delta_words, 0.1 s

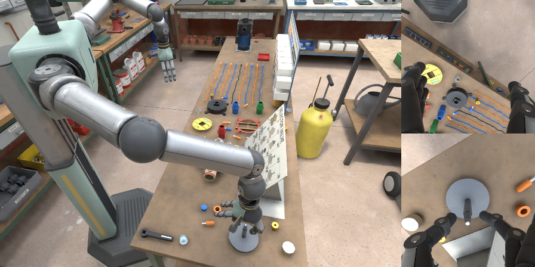R 117 765 384, 0 100 1, -81 0 58, 36, tips 0 -28 145, 23 103 129, 0 26 147, -23 103 129. L -213 570 1193, 0 100 1, -29 -1 96, 126, tips 0 76 145, 23 -74 147, 0 -74 147, -23 -74 147. Base. Camera 857, -3 65 76, 100 5 0

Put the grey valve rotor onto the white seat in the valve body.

R right 1 down 16 away 1 tipaway 0 open 1t500500500i500501500m500500500r500501500 L right 0 tipaway 0
